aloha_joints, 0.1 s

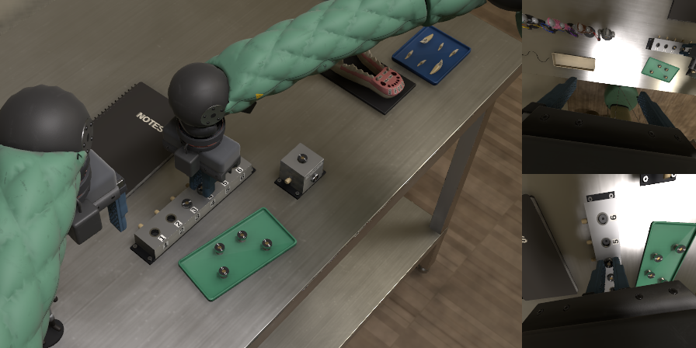R joints 104 22 -102 97 -79 81 -27, 759 59 48, 0 1 -100, -98 -18 0, 15. L joints 127 61 -100 111 114 -104 52, 646 345 306, 0 0 -100, 0 -100 0, 110. Torso joints 481. Camera 152 577 1147, 41 -44 -80, -70 -72 4
[2.210, 1.063, -1.740, 1.937, 1.997, -1.820, 0.902, 1.00, 1.813, 0.381, -1.780, 1.700, -1.371, 1.417, -0.472, 0.13, 0.481]

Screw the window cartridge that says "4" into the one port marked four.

[2.210, 1.063, -1.739, 1.938, 1.997, -1.820, 0.902, 1.00, 1.840, 0.374, -1.817, 1.699, -1.340, 1.391, 0.000, 0.00, 0.481]
